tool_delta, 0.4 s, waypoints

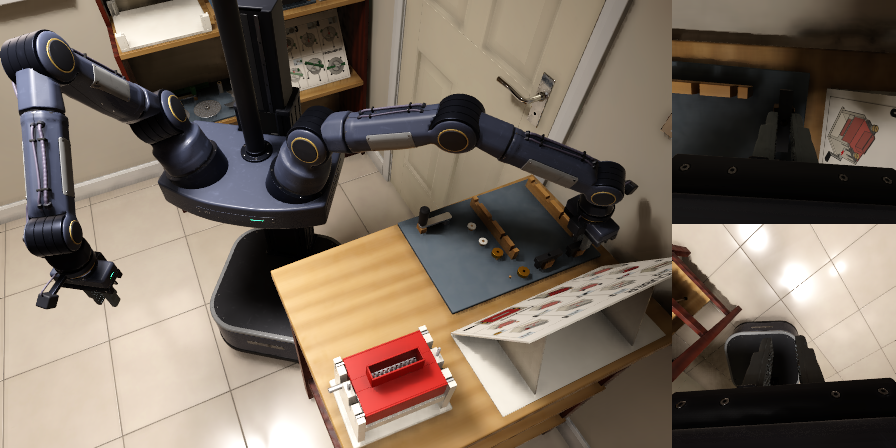R -503 858 485, 0 100 0, -99 0 16, 24. L 553 912 652, 19 98 8, 37 0 -93, 13. Base. Camera 969, -2 79 62, 100 3 0

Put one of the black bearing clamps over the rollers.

R500500499 L506500471500500500487 B500500500
